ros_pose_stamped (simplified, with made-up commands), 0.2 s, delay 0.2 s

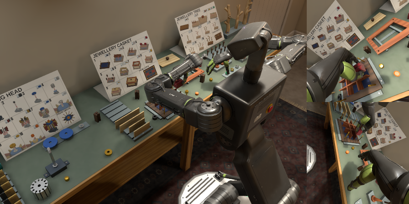R 371 -313 129, 1 -1 -100, 65 76 0, 96, tips 15 -12 123, 21 106 124, 4 106 125, -13 107 122, -28 104 102. L 476 -99 123, 0 0 -100, -100 3 0, 15, tips 15 -25 124, 15 -65 126, 7 -45 63, -10 -43 56, -22 -41 51. Base. Camera -391 886 1125, 56 -50 -67, -67 -74 -1
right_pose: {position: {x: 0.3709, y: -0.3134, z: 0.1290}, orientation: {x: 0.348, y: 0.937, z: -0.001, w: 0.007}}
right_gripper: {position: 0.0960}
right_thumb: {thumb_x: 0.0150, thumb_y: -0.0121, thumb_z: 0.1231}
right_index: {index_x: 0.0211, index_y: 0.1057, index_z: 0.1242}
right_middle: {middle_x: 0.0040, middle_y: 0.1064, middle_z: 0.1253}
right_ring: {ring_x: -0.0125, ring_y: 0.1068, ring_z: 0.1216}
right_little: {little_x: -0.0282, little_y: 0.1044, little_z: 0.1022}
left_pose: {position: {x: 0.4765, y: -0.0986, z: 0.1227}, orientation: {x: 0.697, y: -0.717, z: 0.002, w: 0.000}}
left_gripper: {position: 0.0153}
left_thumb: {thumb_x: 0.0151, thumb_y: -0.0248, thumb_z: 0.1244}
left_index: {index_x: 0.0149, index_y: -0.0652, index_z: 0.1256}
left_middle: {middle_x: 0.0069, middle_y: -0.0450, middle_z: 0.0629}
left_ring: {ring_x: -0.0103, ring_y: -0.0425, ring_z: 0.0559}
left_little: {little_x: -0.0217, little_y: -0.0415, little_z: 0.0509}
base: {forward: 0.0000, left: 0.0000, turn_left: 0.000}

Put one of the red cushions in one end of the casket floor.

right_pose: {position: {x: 0.3713, y: -0.3132, z: 0.1292}, orientation: {x: 0.348, y: 0.937, z: -0.001, w: 0.007}}
right_thumb: {thumb_x: 0.0149, thumb_y: -0.0120, thumb_z: 0.1231}
right_index: {index_x: 0.0211, index_y: 0.1056, index_z: 0.1243}
right_middle: {middle_x: 0.0039, middle_y: 0.1063, middle_z: 0.1253}
right_ring: {ring_x: -0.0126, ring_y: 0.1067, ring_z: 0.1216}
right_little: {little_x: -0.0282, little_y: 0.1043, little_z: 0.1022}
left_pose: {position: {x: 0.4742, y: -0.0989, z: 0.0998}, orientation: {x: 0.702, y: -0.712, z: -0.002, w: 0.003}}
left_gripper: {position: 0.0001}
left_thumb: {thumb_x: 0.0160, thumb_y: -0.0350, thumb_z: 0.1225}
left_index: {index_x: 0.0159, index_y: -0.0560, index_z: 0.1234}
left_middle: {middle_x: 0.0069, middle_y: -0.0450, middle_z: 0.0628}
left_ring: {ring_x: -0.0106, ring_y: -0.0429, ring_z: 0.0555}
left_little: {little_x: -0.0210, little_y: -0.0406, little_z: 0.0517}
base: {forward: 0.0000, left: 0.0001, turn_left: 0.000}
